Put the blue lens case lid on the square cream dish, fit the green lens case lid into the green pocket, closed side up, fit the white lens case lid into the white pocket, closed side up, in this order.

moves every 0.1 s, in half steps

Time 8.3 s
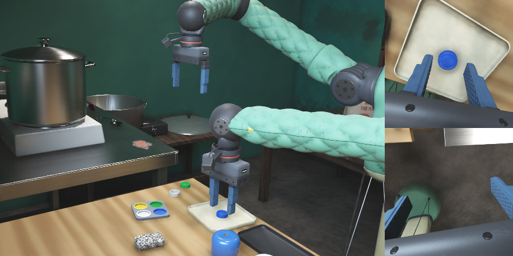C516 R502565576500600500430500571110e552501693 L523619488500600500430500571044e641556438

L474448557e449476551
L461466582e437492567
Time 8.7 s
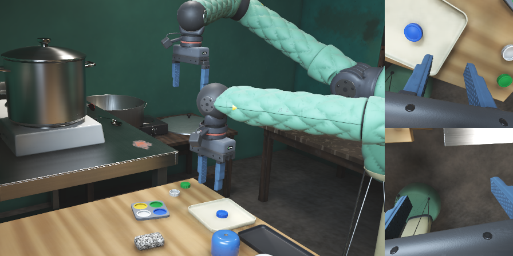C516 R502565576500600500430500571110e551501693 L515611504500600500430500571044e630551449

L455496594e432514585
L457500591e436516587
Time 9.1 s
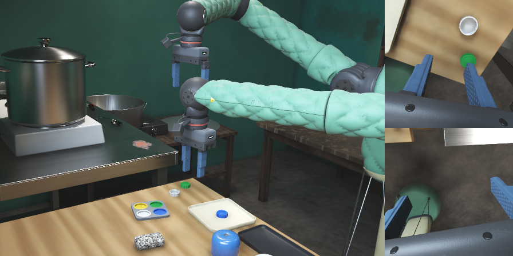C516 R502565576500600500430500571110e551500693 L505612523500600500430500571044e619552465

L481516542
L491518522
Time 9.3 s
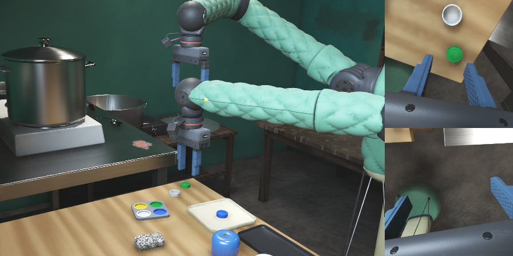C516 R502565576500600500430500571110e552500693 L503614529500600500430500571044e616553470

L499510506
hold
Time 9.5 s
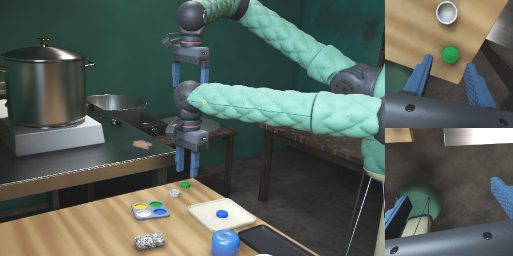C516 R502565576500600500430500571110e552500693 L502616530500600500430500571044e615554471

L504498500
hold
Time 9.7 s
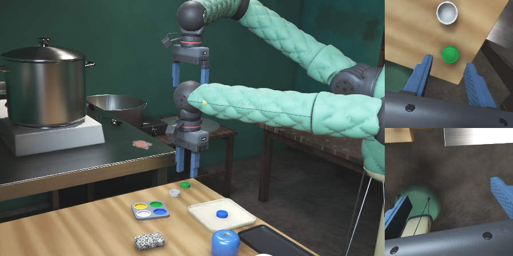C516 R502565576500600500430500571110e552500693 L502616530500600500430500571044e615554471

L502500501
L500510500
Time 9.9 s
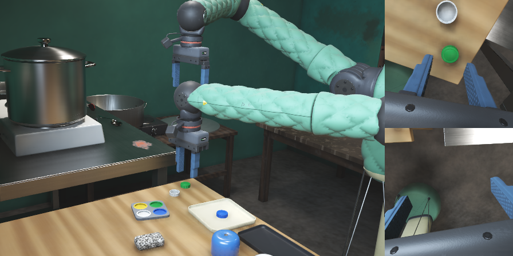C516 R502565576500600500430500571110e552500693 L502616530499600500430500571044e615555471

L502524501
L502528501
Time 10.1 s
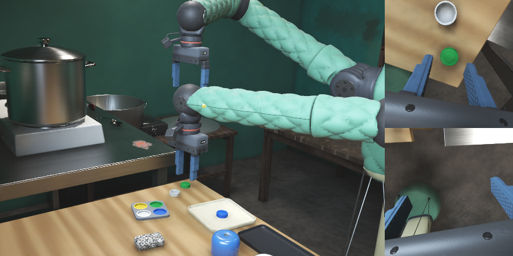C516 R502565576500600500430500571110e552500693 L502619530500600500430500571044e615556471

L502524501
L503516499
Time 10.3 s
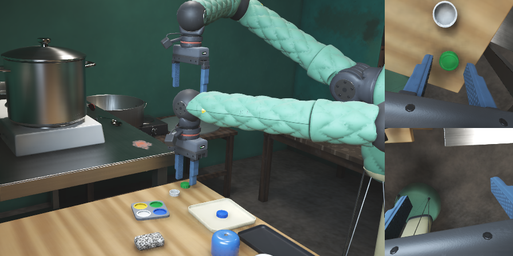C516 R502565576500600500430500571110e552500692 L501622530500600500430500571044e615558471

L504510500
L504504500
